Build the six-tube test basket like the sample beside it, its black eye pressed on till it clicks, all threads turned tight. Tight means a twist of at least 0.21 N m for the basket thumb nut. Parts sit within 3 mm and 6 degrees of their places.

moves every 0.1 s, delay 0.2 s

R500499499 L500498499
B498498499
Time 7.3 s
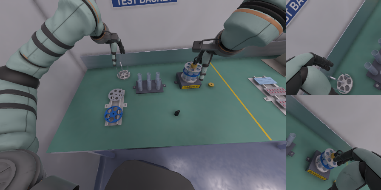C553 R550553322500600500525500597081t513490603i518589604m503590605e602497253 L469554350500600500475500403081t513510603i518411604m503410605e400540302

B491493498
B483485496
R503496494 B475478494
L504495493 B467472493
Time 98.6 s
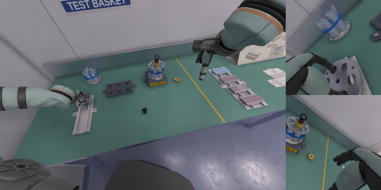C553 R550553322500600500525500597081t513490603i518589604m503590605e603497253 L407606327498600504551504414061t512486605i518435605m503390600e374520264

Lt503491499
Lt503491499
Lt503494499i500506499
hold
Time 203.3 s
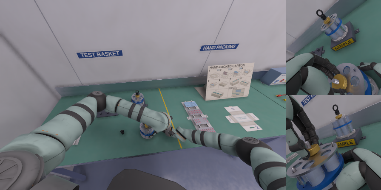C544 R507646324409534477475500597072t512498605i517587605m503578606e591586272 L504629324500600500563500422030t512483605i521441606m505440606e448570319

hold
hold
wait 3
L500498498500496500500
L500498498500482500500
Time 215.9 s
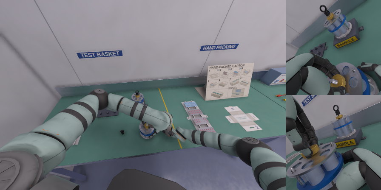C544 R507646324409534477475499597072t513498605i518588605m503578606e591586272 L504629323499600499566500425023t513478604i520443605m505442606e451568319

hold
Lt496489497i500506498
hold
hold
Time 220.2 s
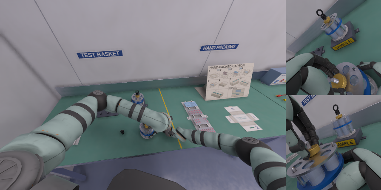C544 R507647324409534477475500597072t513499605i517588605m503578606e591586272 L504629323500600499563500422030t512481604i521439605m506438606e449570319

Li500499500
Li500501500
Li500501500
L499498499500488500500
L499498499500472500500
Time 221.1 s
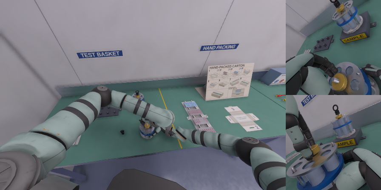C544 R507647324409534477475500597072t512498605i517588605m503578606e591586272 L504629323500600499587499451040t513487604i520434605m506434605e456562320

L499498499500446500500
L499498499500447500500
L499498499499447500500
L499499499499447500500
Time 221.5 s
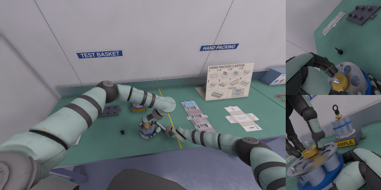C544 R507647324409534477475500597072t512498605i517588605m503578606e591586272 L504629323500600500595500531040t513487604i520434605m506434605e462557320

L499499499500447500500
L498498499500447500500
L498499499500447500500
Rt500518501 L498499499500447499500e458500501
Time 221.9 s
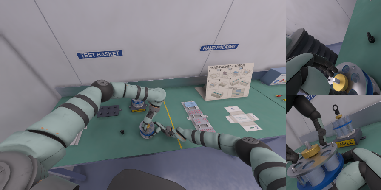C544 R507647324409534477475500597072t512498605i517588605m503578606e591586272 L505629323500600500542500591040t513487604i520434605m506434605e455557321

L499499499500447499500
L499499498500447500500
Rt501518501 L499499498501447500500e458491494
L499499498501447499500
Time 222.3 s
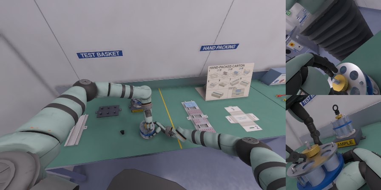C544 R507647324409534477475500597072t512498605i517588605m503578606e591586272 L505629323499600500462500592040t513487604i520434605m506434605e437557322

L499498498501451499500e477477496
L499498498501458499500
L500498498501465499500
L501498497499475499500
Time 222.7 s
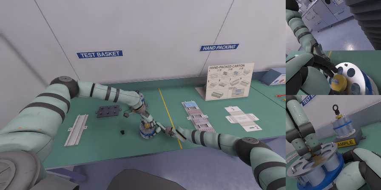C544 R507647324409534477475500597072t512498605i517588605m503578606e591586272 L505630324499600500407499537040t513487604i520434605m506434605e423550320

L501498495498481499500
L501499495499478500500
L500498499501476500500
L499497502501484499500
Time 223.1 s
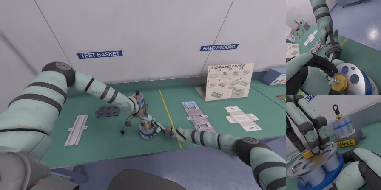C544 R507647324409534477475500597072t512498605i517588605m503578606e590586272 L504630323500600499400500496040t513487604i520434605m506434605e425539320

hold
hold
hold
hold
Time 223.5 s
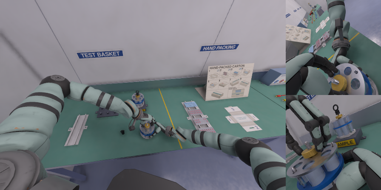C544 R507647324409534477475500597072t512498605i517587605m503578606e591586272 L505629324500600499404500473040t513487604i520434605m506434605e418549318

hold
hold
hold
hold
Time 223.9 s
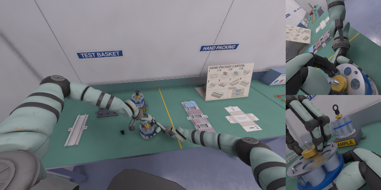C544 R507647324409534477475500597072t512499605i517587605m503578606e591586272 L505629324500600499404500474040t513487604i520434605m506434605e418549318

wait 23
Rt502518501
hold
hold
Rt501518501
hold
Lt500499500i500501500m500501500
Lt500495500i500505500m500505500
hold
Lt500495500i500505500m500505500
Lt500496500i500505500m500505500
Lt500496500i500505500m500505500
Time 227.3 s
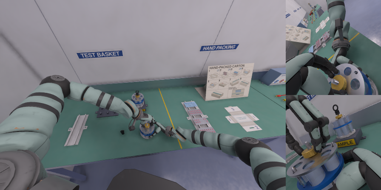C544 R507647324409534477475500597072t512499605i517587605m503578606e591586272 L504629324500600499404500474033t513484604i520438605m506438605e418549318

Lt500501500i500505500m500505500
Li500505500m500499500
Lt501490498i500503499m499504498
Lt502476493i499508497m499509496
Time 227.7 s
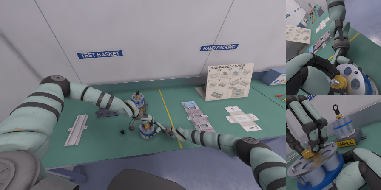C544 R507647324409534477475500597072t512499605i517587605m503578606e591586272 L505629324500600499404500474028t513483605i520443605m506442606e418549318

Lt503470490i498511496m499513495
Lt503477493i498510497m500510497
L500498498i498511497m500511497
Lt503477492m500511496
Lt503476492i499512497m500512496
hold
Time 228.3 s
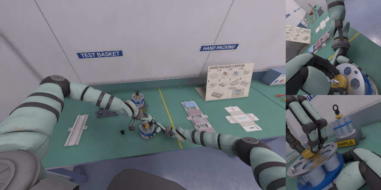C544 R507647324409534477475500597072t512499605i517587605m503578606e591586272 L504629324501600499404500474024t512479604i520444605m505442605e418549318

Lt503475491i498513496m500512495
Lt503474491
Lm499513495
L500499498500509501500t504473490i498514495
L500500496500522501500
L500499497500524500500e536457509
Ri501496501 L500499501501519500500t505470488i498515495m500514494e525472505
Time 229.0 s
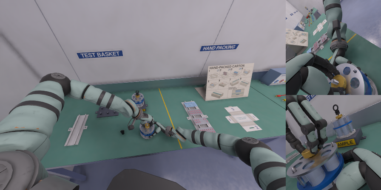C544 R507647324409534477475500597072t512498605i517587605m503578606e591586272 L504630323500600499401500484023t512479604i520444605m505443605e419547319

L501500501501522501500t505468487i498516495m500515494
L500499499500532500500t503469487i498516494
L498498498499540499500
L499499498500546499500
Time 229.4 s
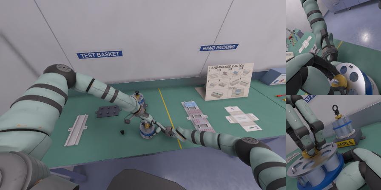C544 R507647324409534477476500597072t512498605i517588605m503578606e590586272 L504630324499600500402499520023t514479604i519444605m504444605e425540321

L501499498500551500500e528522505
L501498498500554500500
L501498498500554500500
L501499498500553500500e547504503
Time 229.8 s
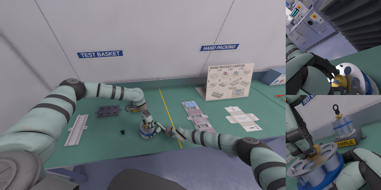C544 R507646324409534477476500597072t512498605i517588605m503578606e591586272 L504629323500600500439500579023t514479604i519444605m504444605e429555321

L500498498501550500500t500468486
L500498498501541500500
Rt502519501 L500498499501532501500
L499499499501528501500
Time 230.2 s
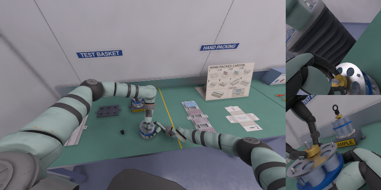C544 R507646324409534477476500597072t512498605i518587605m503578606e591586272 L504629323501600499511501599023t515479604i519444605m504444605e446557322

L499499499501527501500
L500499499501527501500t499469487
L500499498501527500500e517498497
L499499498500527500500
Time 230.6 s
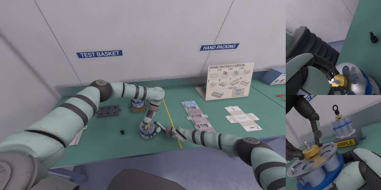C544 R507646324409534477476500597072t512498605i518587605m503578606e591586272 L504629323500600499551500586023t515479604i519443605m504444605e455557321

L499498499500527500500
L500499499501526500500
L500499499501523500500t497469487
L499498499501520500500
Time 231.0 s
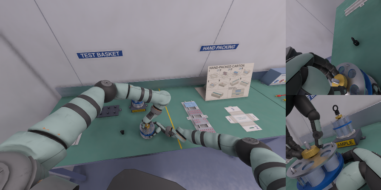C544 R507647324409534477476499597072t512498605i518587605m503578606e591586272 L504629323501600499580500560023t515479604i519443605m504444605e460557320

L499498499501516500500
L500498499501509501500
hold
L499498499501501500500
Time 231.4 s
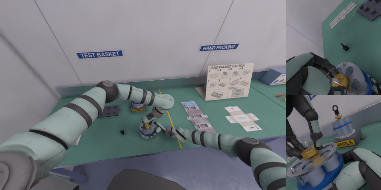C544 R507647324409534478476499597072t512498605i517587605m503578606e591586272 L504629323500600499593500537022t515479604i519443605m504445605e462557320

hold
Lt496470487i499518494m501513494
hold
hold
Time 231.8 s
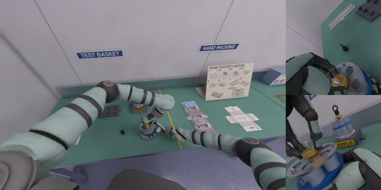C544 R507647324409534478476499597072t512498605i518587605m503578606e591586272 L504629323500600499593500536022t515479604i519443605m504445605e462557320

hold
hold
hold
hold
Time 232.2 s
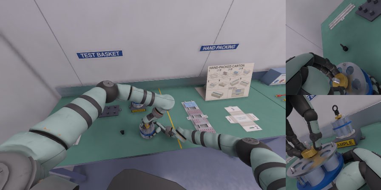C544 R507647324409534478476499597072t513498605i518587605m503578606e591586272 L504629323500600499593500536023t513479604i521443605m505444605e462557320

hold
hold
hold
Rt501518501
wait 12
L500498499t496470487m500512495
hold
hold
hold
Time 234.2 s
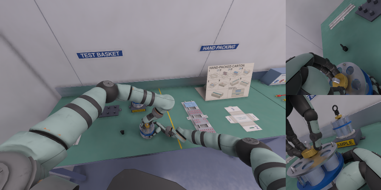C544 R507647324409534478476499597072t513498605i517588605m503578606e591586272 L504629323500600499593500536022t513478604i521443605m505444605e462557320

hold
Lt500471488i496518494
Rt500518501
hold
Ri500495501
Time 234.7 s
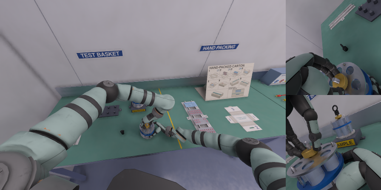C544 R507647324409534478476499597072t513498605i517588605m503578606e591586272 L504629323500600499593500536022t510478604i520443605m506444605e462557320

Rt501518501
hold
hold
Lt501471488
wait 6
Lt502471488m499513494
hold
hold
hold
hold
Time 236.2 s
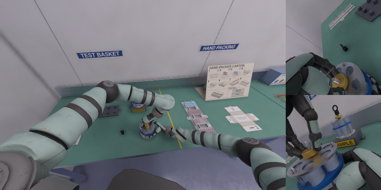C544 R507647324409534478476500597072t512498605i517588605m503578606e591586272 L504629323500600499593500536022t511478604i519443605m505444605e462557320

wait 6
Ri501495501 Lt503471488i498519493
L499498499500502500500
L499498499500507500500
L500498499501512500500
L500498499501515499500
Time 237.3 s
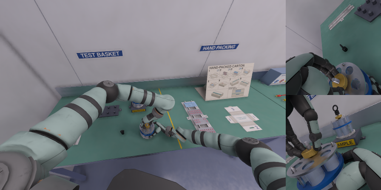C544 R507647324409534477476500597072t512498605i517588605m503578606e591586272 L504629323500600499594501534022t511478604i519443605m505444605e462557320

L499498499500516499500
Rt500518501 L499498499500515500500
L500498499500512500500
L500498499500507500500t497470487
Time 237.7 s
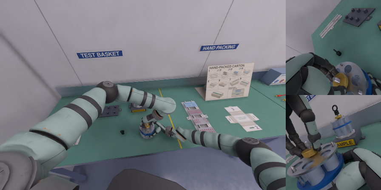C544 R507647324409534478476500597072t513498605i517588605m503578606e591586272 L504630323500600499599500513023t515479604i518442605m504445604e462558320

hold
Lt495470487m501511495
hold
Rt499518501
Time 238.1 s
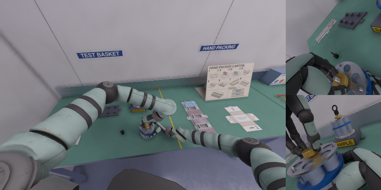C544 R507647324408534478476500597072t513498605i517588605m503578606e591586272 L504630323500600499600500505022t516478604i518442605m504445604e462558320

Lt494470487
hold
hold
Lt494471487
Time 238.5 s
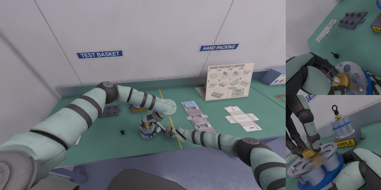C544 R507647324408534478476500597072t513498605i517588605m503578606e591586272 L504630323500600499600500505023t516478604i518442605m505445605e462558320

hold
hold
hold
Lt493471487
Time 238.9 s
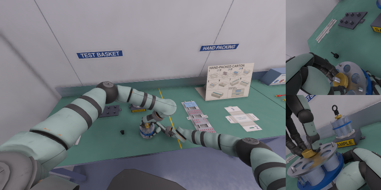C544 R507647324408534478476500597072t513498605i517588605m503578606e591586272 L504630323500600499600500505023t514478604i518442605m505444605e462558320

hold
hold
hold
Rt499518501
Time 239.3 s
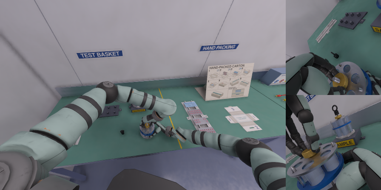C544 R507647324408534478476500597072t512498605i517588605m503578606e591586272 L504630323500600499600500505023t513478604i518442605m505444605e462558320

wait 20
Lt495471488i499520493m501512495
hold
hold
hold
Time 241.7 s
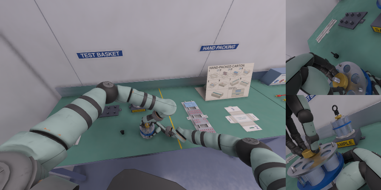C544 R507647324408534478476500597072t512499605i517588605m503578606e591586272 L504630323500600499600500505023t512478604i519442605m505444605e462558320

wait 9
Lt497471488
hold
hold
Rt499517501
hold
hold
hold
Lt498471488
hold
hold
hold
hold
hold
hold
hold
Lt499471488
hold
hold
hold
hold
hold
hold
hold
hold
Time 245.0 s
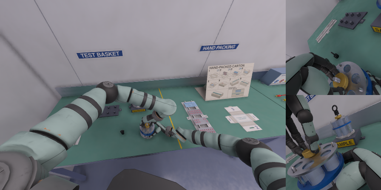C544 R507647324408534478476500597072t512499605i517588605m503578606e591586272 L504630323500600499600500505023t512478604i520442605m506444605e462558320

Lt500471488i497521492
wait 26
Lt501471488
Rt499516501m500494500 Lt500473490i498519493m500510496
Rt500507501i501498501m500497500 Lt500487497i499509498m500505499
Rt500499500i500501500m500501500 Lt499500500i499500500m500499500
Rt500499500 Lt499501500i499499500
Rt500499500i500502499m500501500 Lt499501500i500498500m500498500
Rt500499500i501502499m500502500 Lt499501500i500498500m500498500
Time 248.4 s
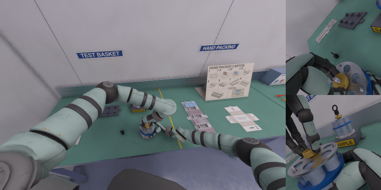C544 R507647324409534477476500597075t512497605i516589604m503580606e591586272 L504629323500600499600500505026t513480604i520441605m506443605e462558320

Rt500497500i501504498m500504500 Lt500503500i500497500m500496500
Rt501489496i501510493m500514497 Lt500508500i500492500m500491500
Rt501483492i502519486m500518493 Li500494500m500491500
Rt500484491i502518485m500518491 Lt501504500i500497500m500495500
